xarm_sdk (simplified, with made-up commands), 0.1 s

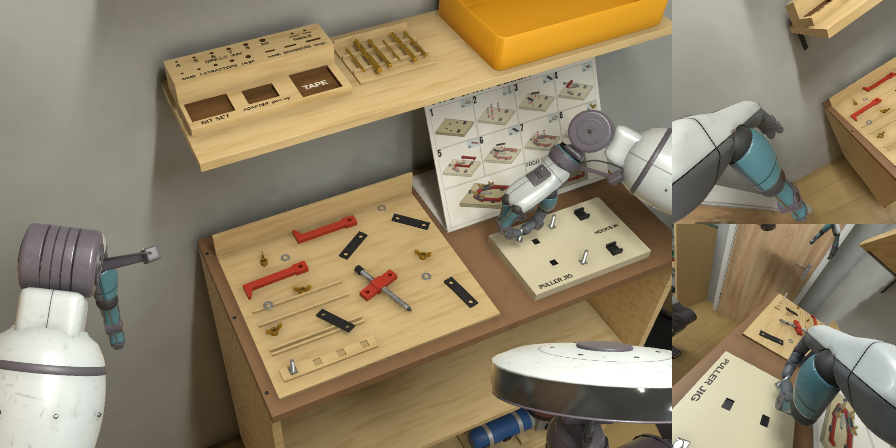R 693 -295 63, 0 10 -99, 4 99 10, 0, tips 24 44 133, 27 68 135, 9 54 82. L 643 495 317, 0 0 -100, -100 0 0, 119, tips 22 14 152, 30 -130 154, 6 -130 154. Base. Camera -136 444 1195, 64 -26 -72, -40 -92 -2
right.set_servo_cartesian([692.7, -295.1, 63.4, 174.2, -0.3, 177.9])
right.set_gripper_position(0)
right.move_thumb(23.9, 44.3, 132.7)
right.move_index(27.5, 67.7, 135.2)
right.move_middle(8.8, 54.3, 81.8)
left.set_servo_cartesian([643.5, 495.1, 317.3, 179.8, -0.1, -89.9])
left.set_gripper_position(850)
left.move_thumb(21.5, 13.6, 151.9)
left.move_index(29.9, -129.6, 153.6)
left.move_middle(5.8, -130.2, 154.5)
base.move(0.0, 0.0, 0.0)

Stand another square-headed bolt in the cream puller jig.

right.set_servo_cartesian([692.8, -295.6, 69.4, 174.5, -0.4, 177.4])
right.move_thumb(24.0, 47.7, 131.2)
right.move_index(28.2, 65.4, 133.4)
right.move_middle(8.8, 54.2, 81.8)
left.set_servo_cartesian([643.6, 495.2, 317.1, 179.9, -0.1, -89.9])
base.move(0.0, 0.1, 0.0)
